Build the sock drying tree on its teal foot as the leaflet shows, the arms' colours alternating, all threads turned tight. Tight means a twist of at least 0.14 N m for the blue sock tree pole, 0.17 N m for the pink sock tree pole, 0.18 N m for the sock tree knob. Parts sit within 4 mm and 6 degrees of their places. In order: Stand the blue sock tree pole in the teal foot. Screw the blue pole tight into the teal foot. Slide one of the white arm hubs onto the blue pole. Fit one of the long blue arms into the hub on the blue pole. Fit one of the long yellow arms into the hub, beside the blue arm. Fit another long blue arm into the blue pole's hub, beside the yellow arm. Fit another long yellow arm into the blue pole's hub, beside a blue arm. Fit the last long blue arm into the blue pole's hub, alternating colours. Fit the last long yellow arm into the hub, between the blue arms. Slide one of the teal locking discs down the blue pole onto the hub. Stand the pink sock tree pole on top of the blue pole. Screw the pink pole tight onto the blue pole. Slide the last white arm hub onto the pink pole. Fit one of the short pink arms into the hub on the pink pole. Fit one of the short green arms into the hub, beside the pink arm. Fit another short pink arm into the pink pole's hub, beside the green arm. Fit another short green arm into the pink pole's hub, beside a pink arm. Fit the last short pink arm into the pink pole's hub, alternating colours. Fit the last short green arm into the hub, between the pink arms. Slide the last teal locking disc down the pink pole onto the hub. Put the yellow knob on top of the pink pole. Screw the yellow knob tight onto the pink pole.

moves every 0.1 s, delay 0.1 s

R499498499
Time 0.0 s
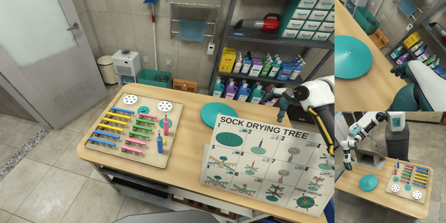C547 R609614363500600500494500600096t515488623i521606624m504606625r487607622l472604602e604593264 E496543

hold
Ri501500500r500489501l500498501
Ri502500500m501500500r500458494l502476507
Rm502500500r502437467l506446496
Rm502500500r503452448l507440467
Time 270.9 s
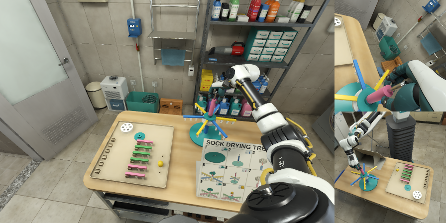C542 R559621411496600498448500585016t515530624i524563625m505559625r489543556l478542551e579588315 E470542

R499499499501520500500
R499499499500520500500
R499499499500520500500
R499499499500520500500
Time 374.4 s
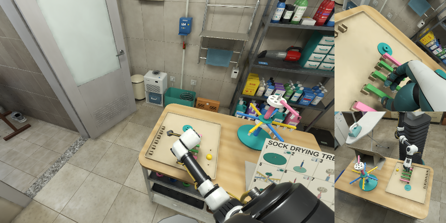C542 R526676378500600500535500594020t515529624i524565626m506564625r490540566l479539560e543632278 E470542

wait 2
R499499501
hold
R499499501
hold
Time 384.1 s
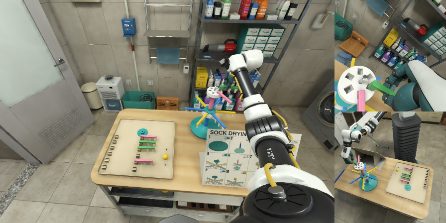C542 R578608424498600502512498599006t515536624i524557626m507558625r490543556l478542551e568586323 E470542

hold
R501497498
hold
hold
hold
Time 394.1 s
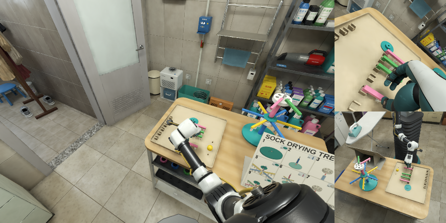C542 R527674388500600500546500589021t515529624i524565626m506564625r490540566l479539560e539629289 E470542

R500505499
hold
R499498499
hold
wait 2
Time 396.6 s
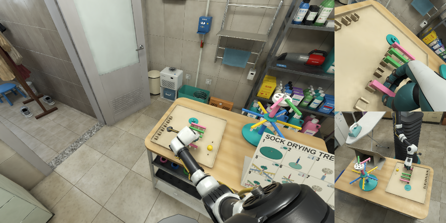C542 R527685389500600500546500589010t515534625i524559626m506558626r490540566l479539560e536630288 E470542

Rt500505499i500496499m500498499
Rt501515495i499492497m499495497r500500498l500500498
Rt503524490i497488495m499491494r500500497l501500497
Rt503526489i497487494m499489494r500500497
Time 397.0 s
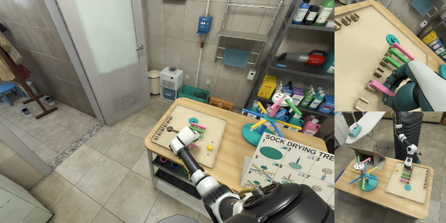C542 R527685388500600500546500589007t515536624i524558626m506557625r490540564l479539558e536630288 E470542

Ri497485494m500488494r500500497l501501497
Rr500500497
Rr500500497l500500498
Rr500500497l500500498
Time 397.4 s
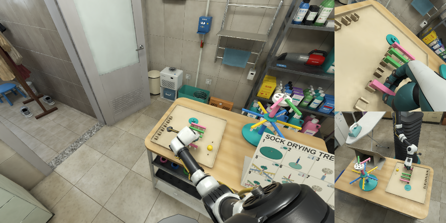C542 R527685388500600500546500589006t515536624i524558626m507557625r490540561l479540555e536630288 E470542

hold
R499497499r500501497l500501498
R499491499
R499483499
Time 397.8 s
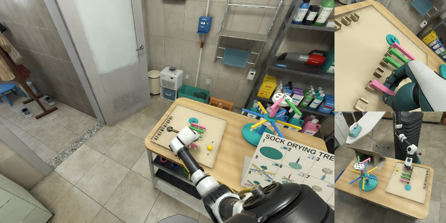C542 R527685389500600500546500589006t515536624i524558626m507557625r490541558l479540553e536630288 E470542

R500467499r500501499l500501499
R500453499
R500441500
R500437500r499502499
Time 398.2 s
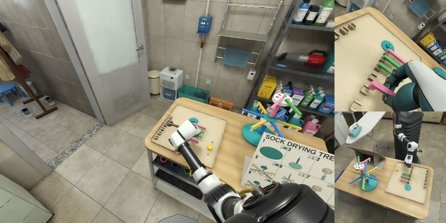C542 R527672388500600501546500589006t515536624i524557626m508557625r490542556l478541551e539629288 E470542

R502435503499499500500
R506436506499498500500
R510437512499496500500
R515440517500494500500
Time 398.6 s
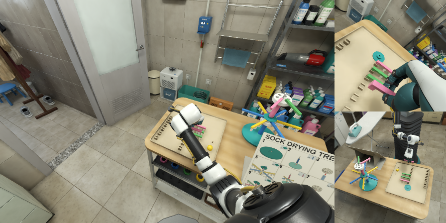C542 R529645391500600500544500590006t515536624i524557626m508557625r490543556l478542551e544624297 E470542

R521444523500492499500
R525447527500491499500
R528450530500490500500
R529453531500490500500
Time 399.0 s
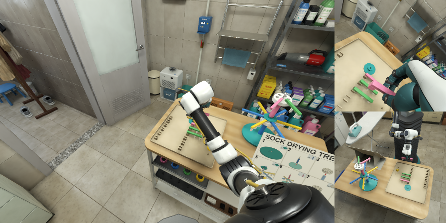C542 R538625401500600500533500594006t515536624i524557626m508557625r490543556l478542551e554613309 E470542

R529453531500489500500
R528453531500490500500
R529452531501490500500
R529453531501490500500
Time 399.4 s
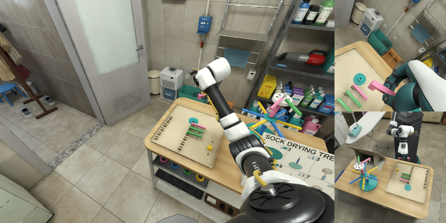C542 R548610412500600499521501598006t515536624i524557626m508557625r490543556l478542551e559602318 E470542

R529453531501489500500
R529454531501489500500
R525459526501491500500
R519468520501493500500
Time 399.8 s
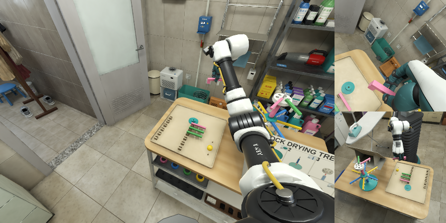C542 R560593424500600499507501600006t515536624i524557626m508557625r490543556l478542551e556586329 E470542

R510480510
R504490503501498499500t504524490m498487494
hold
hold
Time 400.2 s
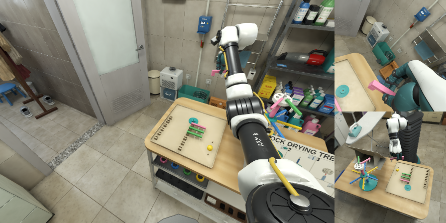C542 R564586428500600500502500600006t515536624i524557626m507557625r490543556l478542551e552575334 E470542

hold
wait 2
R499499497
hold
R499498497
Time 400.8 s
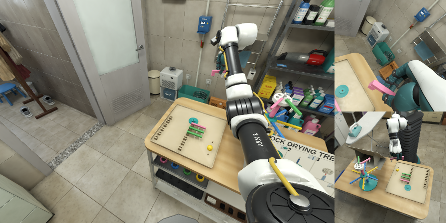C542 R564587428500600500502500600006t515536624i524557626m507557625r490543556l478542551e552575334 E470542

hold
hold
hold
B501498496
B503492485
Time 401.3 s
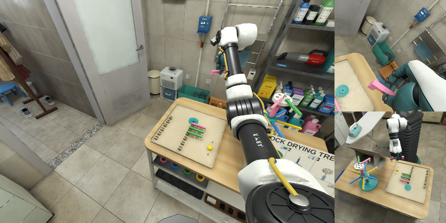C542 R564587428500600500502500600006t515536624i524557626m507557625r490543556l478542551e552575334 E470542

B506484469
B509476454
B511470442
B512465433
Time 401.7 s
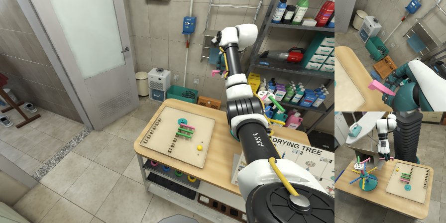C542 R565586429500600500502500600006t515536624i524557626m507557625r490543556l478542551e550575335 E470542

B513463430
B513463429
B511467436
B510471444
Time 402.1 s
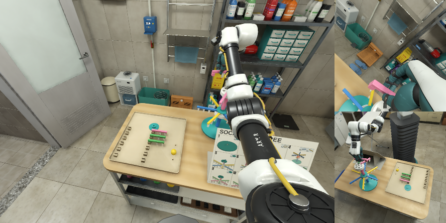C542 R564587428500600500502500600006t515536624i524557626m507557625r490543556l478542551e552576333 E470542

B508478458
B505486472
hold
R497497496
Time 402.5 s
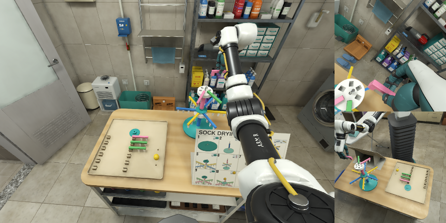C542 R563587427500600500502500600006t515536624i524557626m507557625r490543556l478542551e550576333 E470542

hold
hold
hold
hold
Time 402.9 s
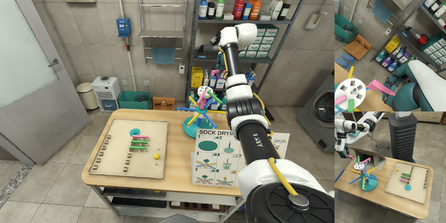C542 R564586428500600500502500600006t515536624i524557626m507557625r490543556l478542551e553576334 E470542

hold
hold
hold
hold
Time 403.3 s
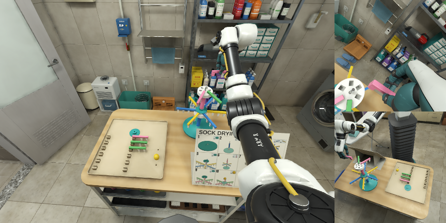C542 R564587428500600500502500600006t515536624i524557626m507557625r490543556l478542551e552576334 E470542

hold
R500501498
R500513495502500500500
R500528491504499499500
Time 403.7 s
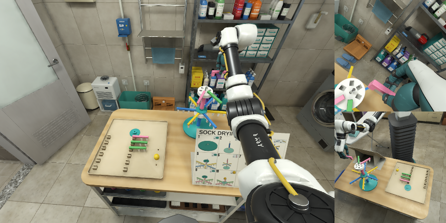C542 R564587428500600500502500600006t515536624i524557626m507557625r490543556l478542551e553576334 E470542

R501540489505499499500
R501542490504499499500
R501534494
R500522498
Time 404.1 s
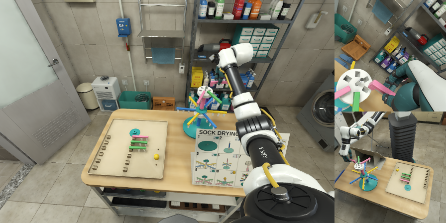C542 R564604425502600506501494600006t515536624i524557626m507557625r490543556l478542551e563589324 E470542

R499511500
hold
hold
hold
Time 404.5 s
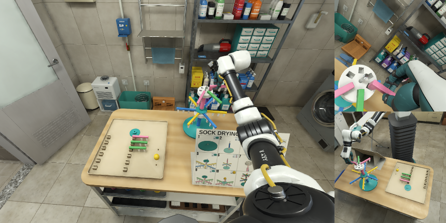C542 R564607426501600506501494600006t515536624i524557626m507557625r490543556l478542551e563590324 E470542

hold
hold
R500497498
R500497498
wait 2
R500500498502500499500
R500502498503499499500
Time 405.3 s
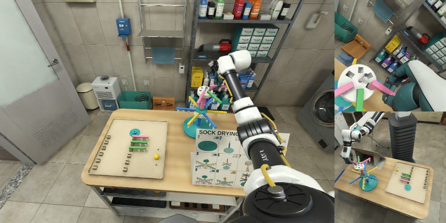C542 R565607426502600506501494600006t515536624i524557626m507557625r490543556l478542551e563590324 E470542

R499503498
R499502499
R498502499
R498503499
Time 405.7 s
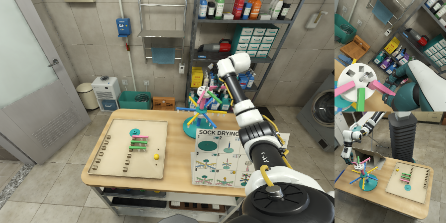C542 R565609426502600508500492600006t515536624i524557626m507557625r490543556l478542551e565591322 E470542

hold
hold
hold
R500501498
R500504498
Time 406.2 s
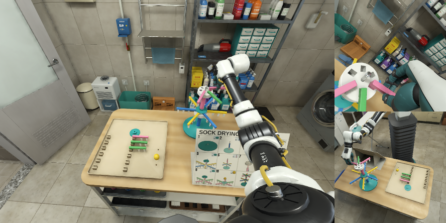C542 R564610426502600508500492600006t515536624i524557626m507557625r490543556l478542551e565592322 E470542

R500505499
R499504498500502500500
R499502495500508500500
R499500491500515500500
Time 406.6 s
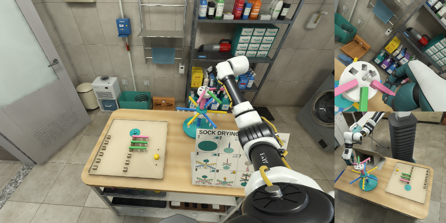C542 R564612426502600508500492600006t515536624i524557626m507557625r490543556l478542551e564592322 E470542

R498498488500519499500
R497497488500520499500
R497498488500520500500t505524490i497486495m498486493
R496498489500520500500
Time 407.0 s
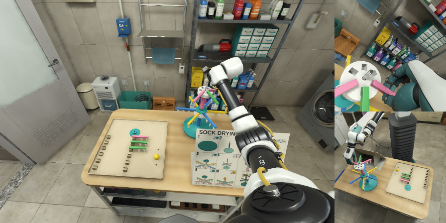C542 R564613423504600507522492597006t516536624i524557626m507557625r490543556l478542551e562596320 E470542

R496498489500520500500
R495498490500521499500
R494498490500521499500
R493498490500520499500
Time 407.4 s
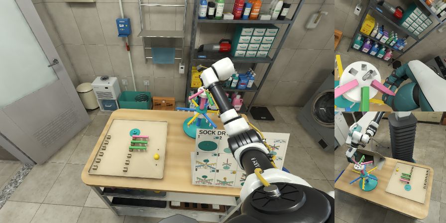C542 R563613419506600506547492588006t516536624i525557626m505557625r490543556l478542551e557599321 E470542

R493498490500520500500
R493498491500520500500
R492498492500520500500
R491498492499520500500
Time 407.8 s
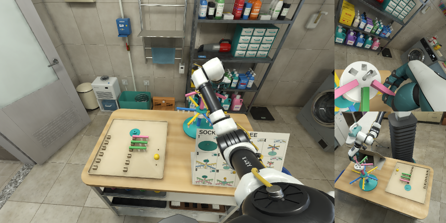C542 R560612416507600505571492569006t516536624i524557626m505557625r490543556l478542551e546601324 E470542

R491498492499520500500
R492498493500519500500
R494499495500513499500t504524490m500488493
hold
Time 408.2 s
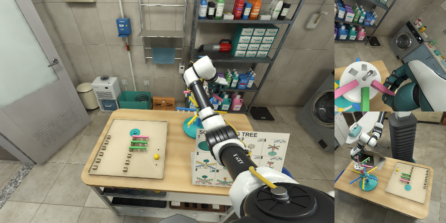C542 R557612414508600502585492551006t516536624i524557626m505557625r490543556l478542551e539599326 E470542

hold
R500498499500500500500
hold
hold
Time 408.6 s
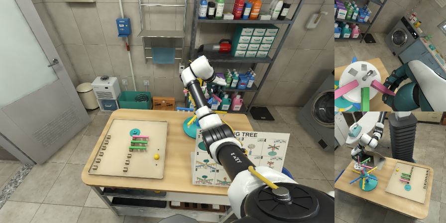C542 R556613413508600502588492547006t516536624i525557626m506557625r490543556l478542551e537598327 E470542

hold
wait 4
Rt502517494i497490496m499491496
Rt501505499i499497499m500497499
Rt500499500i500501500m500501500
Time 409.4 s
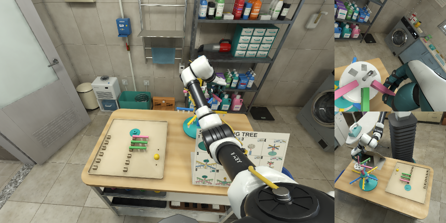C542 R556613413508600502588492547007t515535624i524557626m506557625r490543556l478542551e537598327 E470542

R500498498t500497500i501503500m500503500
Rt500495500i500506500m500505500
Rt500494499i500508499m500506499r500499502l500499504
Rt500497500i499505500m500504500r500498506l500499503
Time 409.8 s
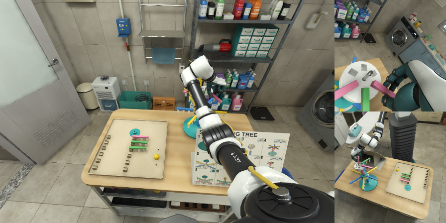C542 R556613413508600502588492547016t515531625i524562626m506561625r490543556l478541551e537598326 E470542

Ri499501500r500499504l501498505
R499497498t500501500r500499506l501499504
R499492498t500501500r500499505l500500503
R499484498r500498503l500500502
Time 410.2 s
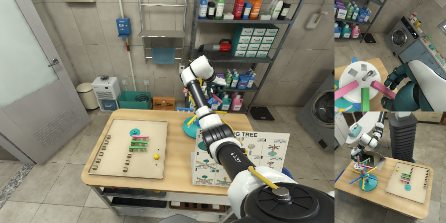C542 R556612413509600502588492547021t515529624i523564626m506564625r490541563l478539557e537598326 E470542

R499470498r500500502
R496464493500499500500r500500501l501500501
R486481481500494501500l501500501
R475507468499490501500
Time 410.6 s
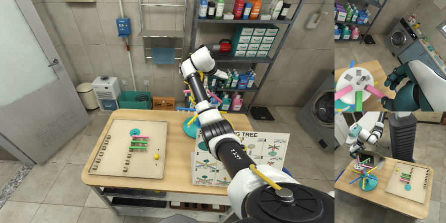C542 R555602412508600502587492548020t515529624i523564626m506564625r490540566l478539559e536595328 E470542

R469527460499487502500
R469532459499487502500
R469535459499487502500
R469535460498488502500
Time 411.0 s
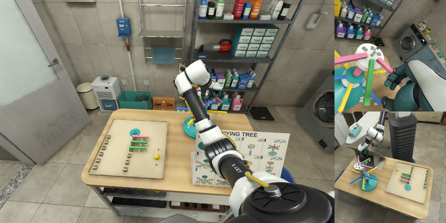C542 R544612398506600502579494562020t515529624i523564626m506564625r490540566l479539559e539608319 E470542

R467536461498487502500
R466536464498487502500
R465538474499486502500
R462541485499485502500
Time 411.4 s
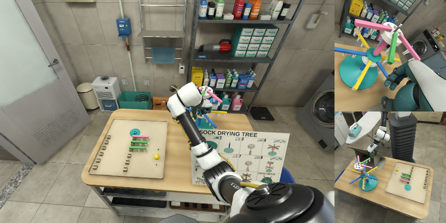C542 R532626385504600501567496574020t515529624i523564626m506564625r490540566l479539559e538621304 E470542

R460543499499484502500
R462540510499485502500
R469532513499488502500
R477523511500491502500
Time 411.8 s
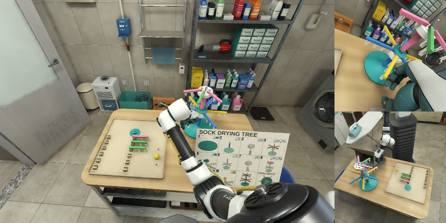C542 R517643385501600500551499586020t515529624i523564626m506564625r490540566l479539559e530627295 E470542

R487511506
hold
hold
R500498499500500500500
hold
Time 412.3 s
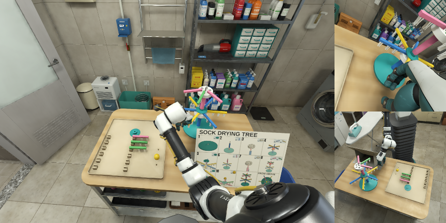C542 R513647388500600500546500589020t515529624i523564626m506564625r490540566l479539559e526627294 E470542

hold
R500498499 B500500505
B500500517
B499501533
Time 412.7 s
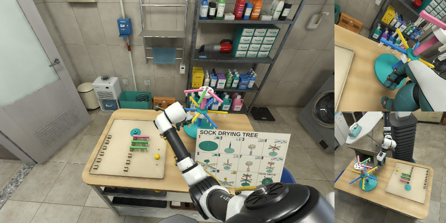C542 R513647388500600500546500589020t515529624i523564626m506564625r490540566l479539559e526627294 E470542

B499501547
B499501560
B499501568
B499501570
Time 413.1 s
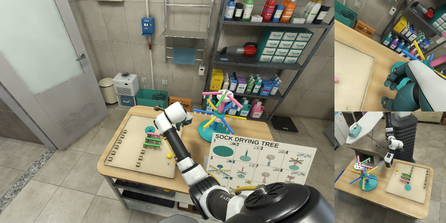C542 R513647388500600500546500589020t515529624i523564626m506564625r490540566l479539559e527627293 E470542

B499501568
B499501563
B499501552
R500498498 B499501539
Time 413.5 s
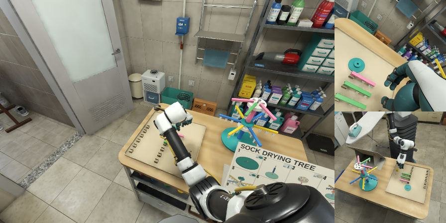C542 R513647388500600500546500589020t515529624i523564626m506564625r490540566l479539559e527627293 E470542

B499501523
hold
hold
hold
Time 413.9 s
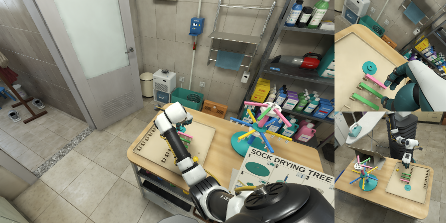C542 R513647388500600500546500589020t515529624i523564626m506564625r490540566l479539559e526627294 E470542

hold
hold
hold
R499509499
R498521499
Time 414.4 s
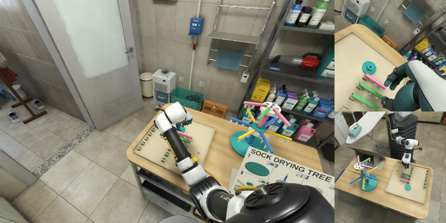C542 R513647387500600500546500589020t515529624i523564626m506564625r490540566l479539559e526627294 E470542

R498538498
R497547499
R497551498
R497546499
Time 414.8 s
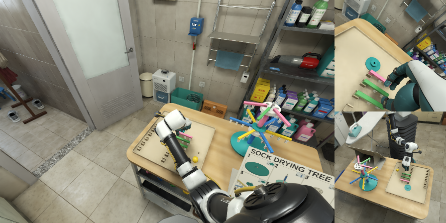C542 R512660388500600500546500589020t515529624i523564626m506564625r490540566l479539559e526629291 E470542

R499535498
R499522499
R499510499
R499503499
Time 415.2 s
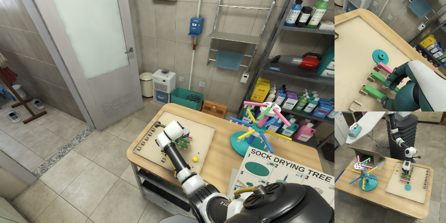C542 R512675387500600500546500589020t515529624i523564626m506564625r490540566l479539559e525630289 E470542

hold
R500498499
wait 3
R499498500
hold
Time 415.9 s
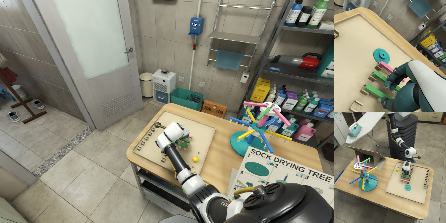C542 R512676388500600500546500589020t515529624i523564626m506564625r490540566l479539559e525630288 E470542

hold
hold
R499509499
R499519498500499500500
R499523498
